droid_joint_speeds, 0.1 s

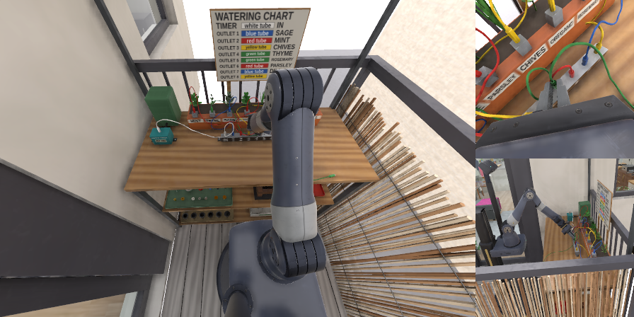R joints -7 46 89 -76 25 103, 649 -24 88, 60 -35 -72, -50 -86 -1, 11. Torso joints 530. Base. Camera 14 150 697, 58 -3 -81, -4 -100 0

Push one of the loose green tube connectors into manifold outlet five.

[0.01, 0.01, 0.01, -0.03, -0.01, 0.03, 1.00, 0.000, 0.000, 0.000, 0.00]
